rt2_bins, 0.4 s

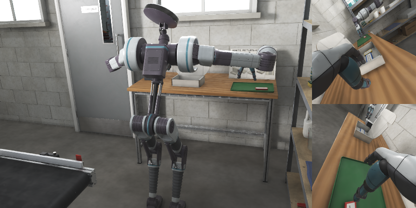R 693 -529 919, 2 3 -100, 35 94 4, 119, tips 22 -13 152, 30 128 154, 6 129 155. L 769 225 954, -1 -27 -96, 2 96 -27, 61, tips 21 -17 153, 30 -98 154, 5 -99 154. Base. Camera -1723 -639 1519, 88 34 -33, 34 -94 -5

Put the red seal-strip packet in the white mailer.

0 123 58 122 128 128 170 0 128 128 128 128 128 128 128 128 128 128 128 128 128 128 128 124 128 128 128 128 128 128 128 128 128 128 128 128
